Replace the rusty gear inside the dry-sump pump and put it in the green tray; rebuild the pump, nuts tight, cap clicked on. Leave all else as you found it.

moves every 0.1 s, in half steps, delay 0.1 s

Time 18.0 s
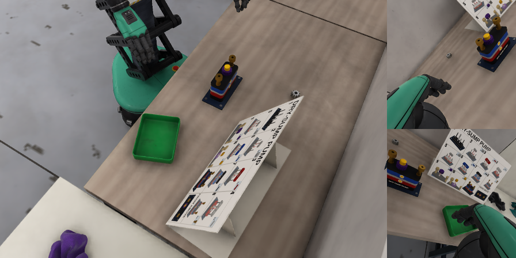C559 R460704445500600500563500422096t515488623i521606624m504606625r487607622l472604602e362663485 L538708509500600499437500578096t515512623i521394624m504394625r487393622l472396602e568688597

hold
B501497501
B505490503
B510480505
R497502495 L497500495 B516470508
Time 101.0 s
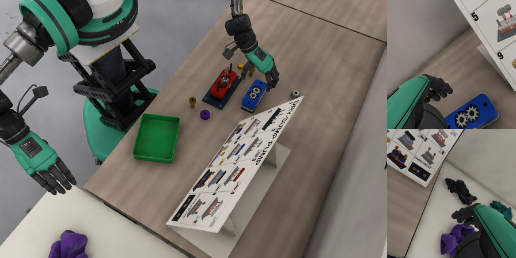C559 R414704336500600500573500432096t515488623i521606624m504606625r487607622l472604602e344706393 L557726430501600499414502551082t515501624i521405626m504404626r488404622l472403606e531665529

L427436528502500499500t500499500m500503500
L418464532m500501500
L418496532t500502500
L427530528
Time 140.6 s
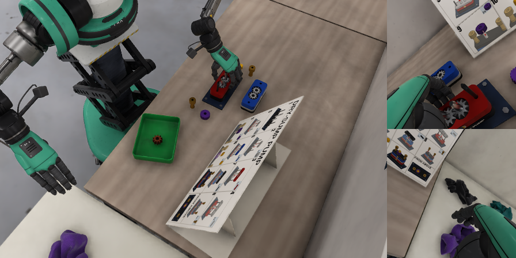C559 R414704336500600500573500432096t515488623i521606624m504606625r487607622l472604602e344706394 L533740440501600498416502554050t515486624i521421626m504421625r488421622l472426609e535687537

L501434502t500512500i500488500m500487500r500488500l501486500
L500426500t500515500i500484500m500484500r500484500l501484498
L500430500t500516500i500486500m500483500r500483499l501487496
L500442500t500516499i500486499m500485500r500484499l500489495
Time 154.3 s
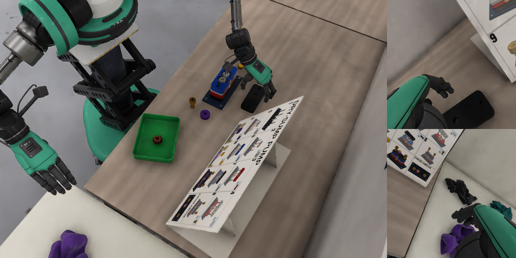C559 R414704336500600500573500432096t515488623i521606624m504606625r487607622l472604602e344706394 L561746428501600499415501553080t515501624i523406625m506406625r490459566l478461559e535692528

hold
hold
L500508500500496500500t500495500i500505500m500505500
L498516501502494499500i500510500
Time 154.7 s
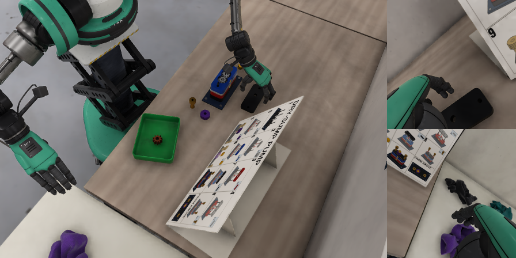C559 R414704336500600500573500432096t515488623i521606624m504606625r487607622l472604602e344706394 L561746429501600499415501552080t515501624i523406625m506406625r490459566l478461559e535692528

L498518501t500495500i500505500m500505500
L498514501t500495500i500505500m500505500
L500508500t500495500m500505500
L500504500t500499500i500501500m501500500
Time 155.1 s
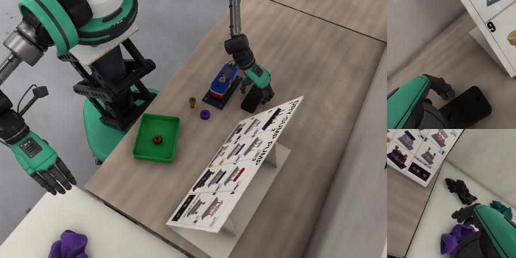C559 R414704336500600500573500432096t515488623i521606624m504606625r487607622l472604602e344706394 L561750429501600500414501550066t515494624i523414625m506413625r490459566l478461559e534694527

Lt501493500i500503500m500503499r500500499
Lt500498500i500501500m500501500r500501500
Lt500493500i500503500m500504500r500500499
Lt500501500i500499500m500500501r500500501
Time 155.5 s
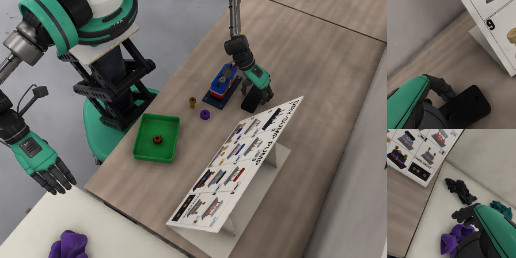C559 R414704336500600500573500432096t515488623i521606624m504606625r487607622l472604602e344706394 L561750429501600500414501550058t515489624i523416625m506416625r490460566l478461559e534694527

hold
Lt500496500i500505500m500505500
L500500500t500495500i500505500
hold
Lt500501500m500501500
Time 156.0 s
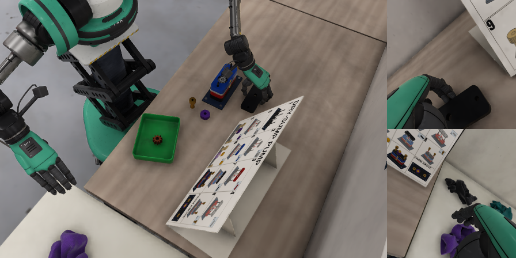C559 R414704336500600500573500432096t515488623i521606624m504606625r487607622l472604602e344706394 L561750429501600500414501550052t515487624i523420625m506420626r490460566l478461559e534694527

Lt500492499i500503499m500504499r500500499
Lt501484498i500507499m500508498r500500497l501500498
Lt501477496i499510499m500511497
Lr500500497l501499497
Lt501478496i499512499m500512498r500500497
Lr500500497l501500498
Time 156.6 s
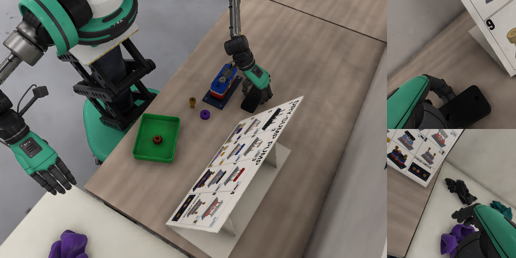C559 R414704336500600500573500432096t515488623i521606624m504606625r487607622l472604602e344706394 L561750429501600500414501550049t515485624i523421625m506421625r490460563l479460556e534694527

Lt502478496r500500497l500500498
L498496501r500500497l500500498
L498480501
L498458501m499511497r500499497l500499498
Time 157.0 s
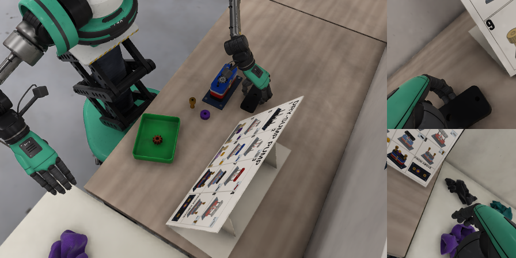C559 R414704336500600500573500432096t515488623i521606624m504606625r487607622l472604602e344706394 L560749429501600500414501550049t515485624i524422625m507421626r490460559l479460554e535693527

L492428502
L483408506e502462508
L467398514i499511498r500499498l500499498e501458511
L450402521e500460518
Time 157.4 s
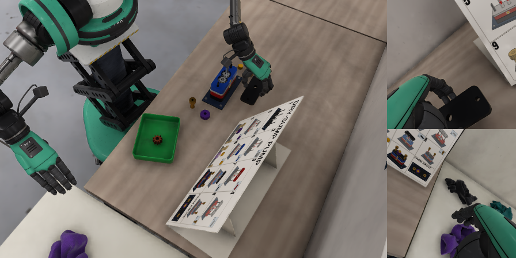C559 R414704336500600500573500432096t515488623i521606624m504606625r487607622l472604602e344706394 L557733430501600500414501550049t515485624i523422625m506422625r490459557l478459552e535687529

L431416526e499466521
L419430530r499498499
L412456533
L413478532
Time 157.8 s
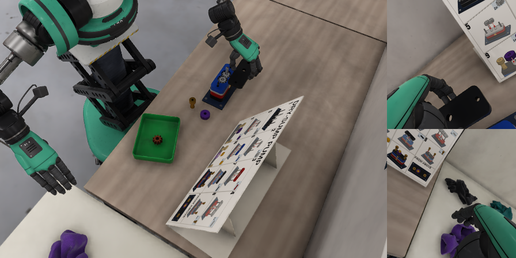C559 R414704336500600500573500432096t515488623i521606624m504606625r487607622l472604602e344706394 L542719436502600499414502550049t515485624i523422625m506422625r490457556l478458551e535682533

L435502526
L459516517
L481516507
L492508502
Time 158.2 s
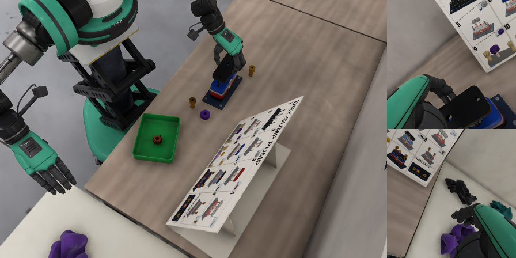C559 R414704336500600500573500432096t515488623i521606624m504606625r487607622l472604602e344706394 L532721440501600500414501550049t515485624i523422625m506422625r489457556l478458551e535682535

hold
hold
hold
L501498502
L504498503500502500500
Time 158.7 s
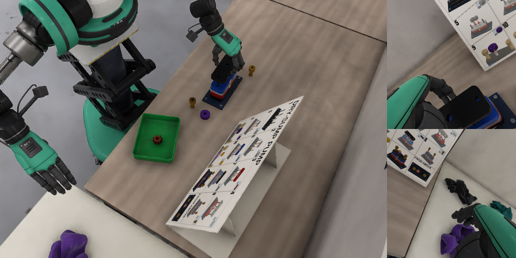C559 R414704336500600500573500432096t515488623i521606624m504606625r487607622l472604602e344706394 L532721440501600500414501550049t515485624i523422625m506422625r489457556l478458551e535682535

L504500503
L501506502
L500510500
L500512500
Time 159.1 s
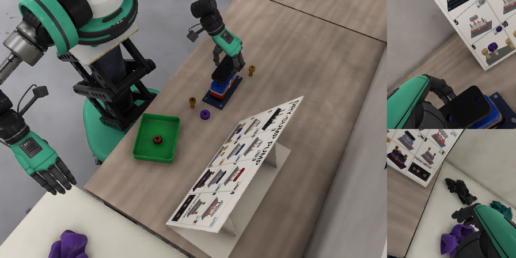C559 R414704336500600500573500432096t515488623i521606624m504606625r487607622l472604602e344706394 L533723440501600500414501551049t515485624i523422625m506422625r489457556l478458551e535683535

L500510500
L498510501
L498510501
L499510503
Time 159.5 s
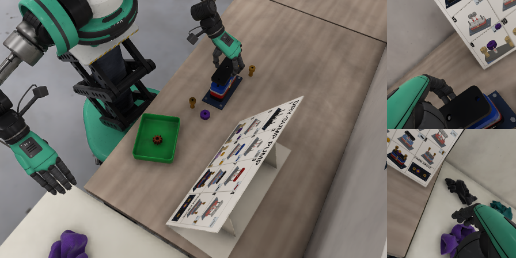C559 R414704336500600500573500432096t515488623i521606624m504606625r487607622l472604602e344706394 L533725440501600500414501551049t515485624i523422625m506422625r489457556l478458551e535684535

L501510502
L500510500
L500510500
L500510500
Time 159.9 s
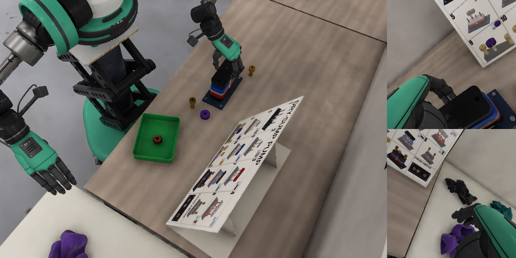C559 R414704336500600500573500432096t515488623i521606624m504606625r487607622l472604602e344706394 L533728440501600500414501551049t515485624i523422625m506422625r489457556l478458551e535685535

L498510501e500496500
L498510501
L500510500
L500510500
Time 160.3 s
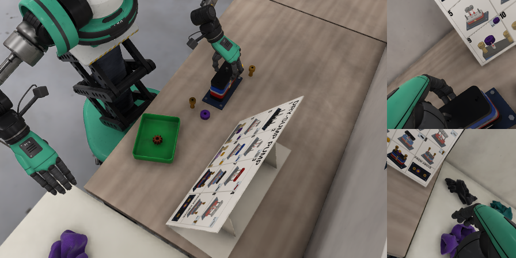C559 R414704336500600500573500432096t515488623i521606624m504606625r487607622l472604602e344706393 L533730440501600500414501551049t515485624i523422625m506422625r489457556l478458551e535685536

L500510500
L498510501
hold
L500498500
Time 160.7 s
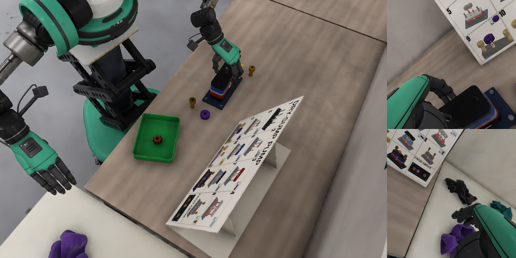C559 R414704336500600500573500432096t515488623i521606624m504606625r487607622l472604602e344706394 L533731440501600500414501551049t515485624i523422625m506422625r489457556l478458551e535686536

hold
hold
hold
hold
hold
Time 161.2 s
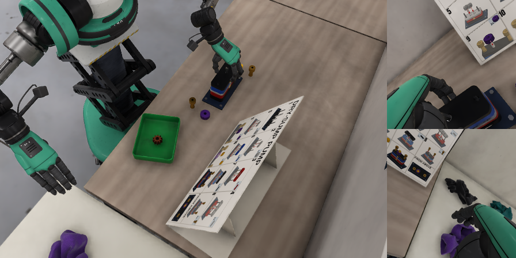C559 R414704336500600500573500432096t515488623i521606624m504606625r487607622l472604602e344706394 L533731440501600500414501551049t515485624i523422625m506422625r489457556l478458551e535686535

L499500503t500478496i499510499m500510498
Lt500489499i500505500m500505499
L499500503500502500500t500501500i500499500m499500500
Lm500499500
L500498500500500500500t500502500i500498500m500499500
L500488500t500502500i500498500m500498500
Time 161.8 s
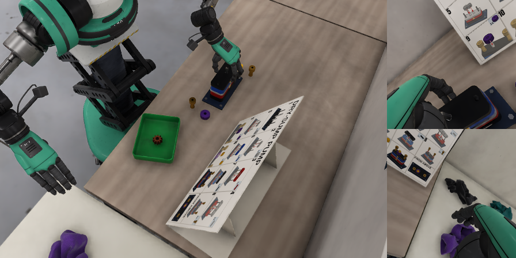C559 R414704336500600500573500432096t515488623i521606624m504606625r487607622l472604602e344706393 L533731440501600500414501552052t515487624i523420625m506420626r489457556l478458551e535686536

L500474500t500503500i500497500m500497500
L500460500t500508500i500492500m500491500r500501502l500501501
L499454498t500512500i500487500m500487500r500502506l501502505
L500460500t500516500i500486500m500483500r500502504l500502504
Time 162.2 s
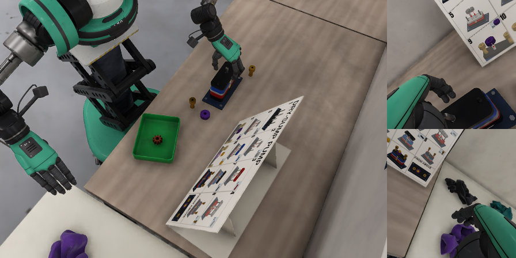C559 R414704336500600500573500432096t515488623i521606624m504606625r487607622l472604602e344706393 L533726440501600500414501551063t515493624i523414626m506414626r490457557l478459551e535684536

L500470500t500517499i500487500m500483500r500501507l501502506
L500482500i500491500m500487500r500501505
Li500493499r500501505l501501504
Lt500502499i500495498r500500502
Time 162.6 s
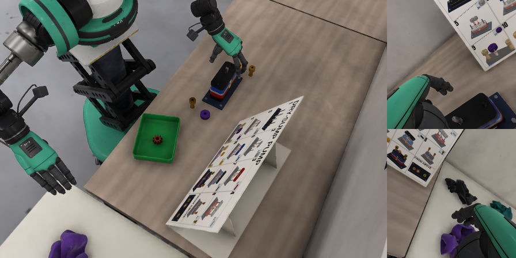C559 R414704336500600500573500432096t515488623i521606624m504606625r487607622l472604602e344706394 L533721440501600500414501551096t515511623i524398625m506395626r490459564l478461558e535682535

Li500497499r500500501
Lt500501500
hold
hold
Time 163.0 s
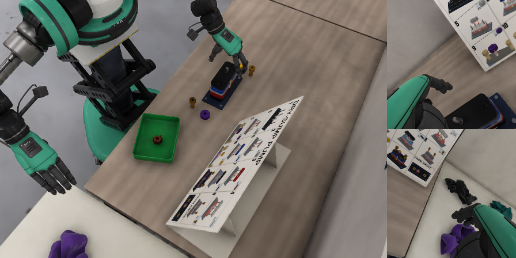C559 R414704336500600500573500432096t515488623i521606624m504606625r487607622l472604602e344706394 L533721440501600500414501551096t515512623i524395625m506394626r490460566l479461559e535682535

Li499500500r500501505l500500502
Li498500500m499500499r499497528l501502515
Li498500500r497470552l498487540
Li498500500m498500500r497441550l494455546
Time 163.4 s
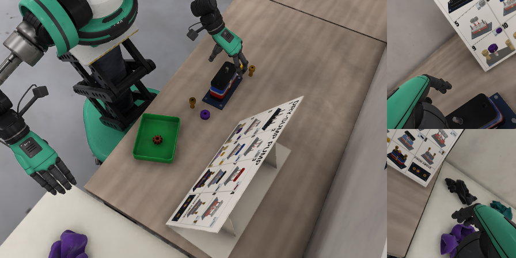C559 R414704336500600500573500432096t515488623i521606624m504606625r487607622l472604602e344706394 L533721440501600500414501551096t515512623i522394624m505394625r489458594l480463576e535682535

Lm499500500r499442528l492434527
Lr500460505l493448505
Lr501482498l500477495
Lt500499500m500501500r500494499l500496498
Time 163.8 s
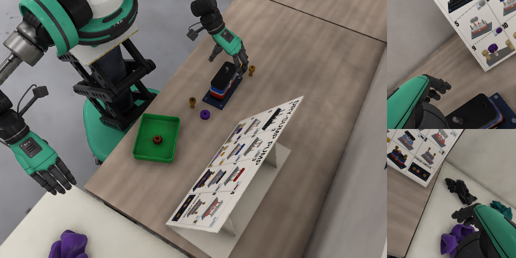C559 R414704336500600500573500432096t515488623i521606624m504606625r487607622l472604602e344706394 L533721440501600500414501551096t515512623i521394624m504394625r488397622l471400605e535682535

L490500494t500494501i500506501m500506500r500507499l501506503
L472498482t500489501i500511501m500512500r500511500
L446500466499500498500t500485501i500512501m500512500r500511500l501506503e498490445
L422504448498500496500t500486500i500512500m500512500r500511500l501508503e496490422
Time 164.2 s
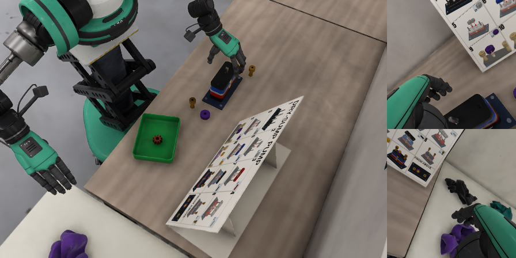C559 R414704336500600500573500432096t515488623i521606624m504606625r487607622l472604602e344706393 L527721437501600500414501551082t515502624i521405625m504404625r488405622l472406607e535682530

L409516439497500495500t500487500i500512500m500512500r500511500l500511502e491494407
L404530437497500495500t500488500i500511500m500512500r500511500l500511501e485504399
L412548444t500493500i500505500m500510500r500505500l500504500e481512407
L428566455496500497500t500496500i500505500m500505500r500505500l500502499e478524422
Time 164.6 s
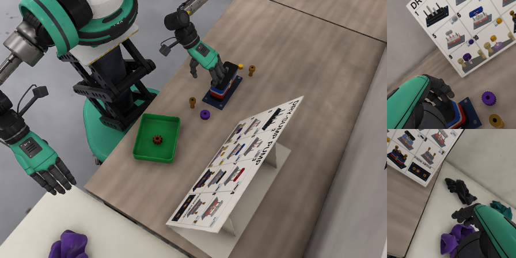C559 R414704336500600500573500432096t515488623i521606624m504606625r487607622l472604602e344707393 L509726424505600498414505551055t515487624i521417625m504418625r488418622l473418609e532682511

L452568469496500497500i500502500m499500500l500501500e484528448
L473562486496500497500t500491500i500506500m500501500e491528471
L491540495t500499500i500501500
L498518501t500492499i500505499m500504499
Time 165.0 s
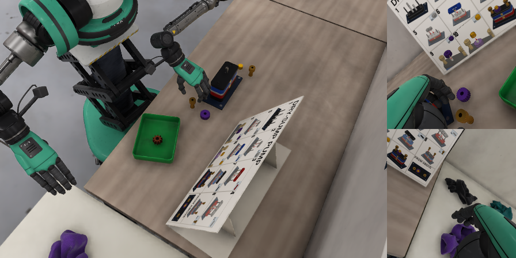C559 R414704336500600500573500432096t515488623i521606624m504606625r487607622l472604602e344706393 L503738420507600497414507551046t515482624i521422626m504420625r488420622l473419609e529687503

Lt500503500i500499500m500501500
Lt500503500
L500498500
L502500499t500497500i500504500m500503500r500504500l500503500
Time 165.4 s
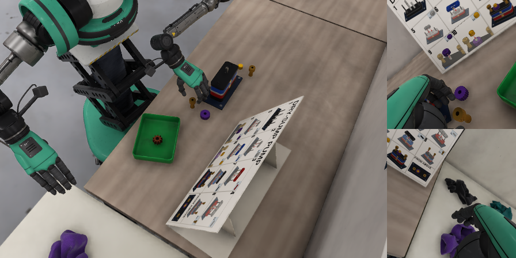C559 R414704336500600500573500432096t515488623i521606624m504606625r487607622l472604602e344706393 L502739420507600496414507551048t515484624i521421625m504421625r488420622l473419609e529687504

L504512498i500505500m500505500r500505500l500504500
L505522497i500505500r500505500l500504500
L504524498t500496500i500505500m500505500r500505500l500504500
L502518499i500505500m500505500r500505500l500505500
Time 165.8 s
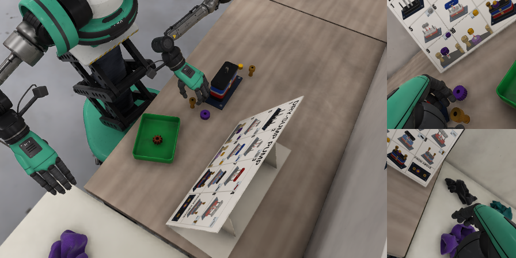C559 R414704336500600500573500432096t515488623i521606624m504606625r487607622l472604602e344706393 L503742420506600496414507551038t515480624i521427625m504427625r488426622l472423609e529689504

L500512500t500497500i500505500m500505500r500505500
L498506501t500497500i500505500m500505500r500506500l500505500
Lt500496500i500505500m500505500r500506500l500505500
Li500505500m500505500r500506500l500505500
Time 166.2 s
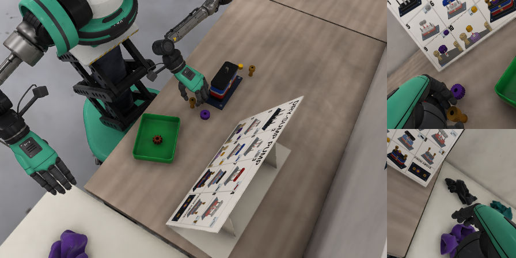C559 R414704336500600500573500432096t515488623i521606624m504606625r487607622l472604602e344706393 L503744420507600496414508551028t515476624i521433626m504433625r488433622l472429609e529690503

L500500500t500496500i500506500m500505500r500506500l500505500
Lt500496500i500506500m500505500r500506500l500505500
Lt500496500i500506500m500505500r500506500l500505500
Lt500501500i500501500m500505500r500506500l500506500
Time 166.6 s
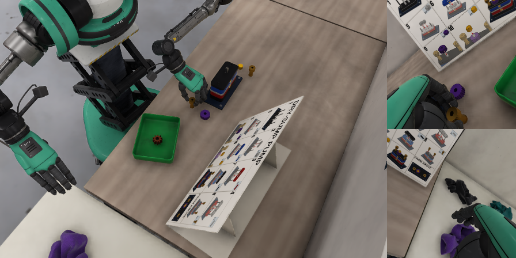C559 R414704336500600500573500432096t515488623i521606624m504606625r487607622l472604602e344706393 L503744420507600496414508551020t515473625i521439626m504439625r488440622l472435609e529690503

Lt500498499i500502499m500500499l500507500
Lt500490498i500505498m500501499
Lt501483496i500508498m500501499
Lt501486497i500507498m500503499
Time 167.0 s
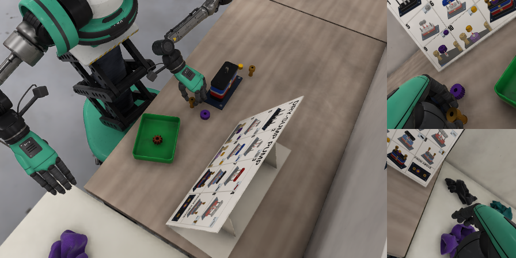C559 R414704336500600500573500432096t515488623i521606624m504606625r487607622l472604602e344706393 L503744420506600496414507551018t515472624i521439626m504439625r488444622l472442609e529690503

Li500508498m500505499r500502500l500502500
Li499509497m500506498
L500500500500502500500
Li499508498
hold
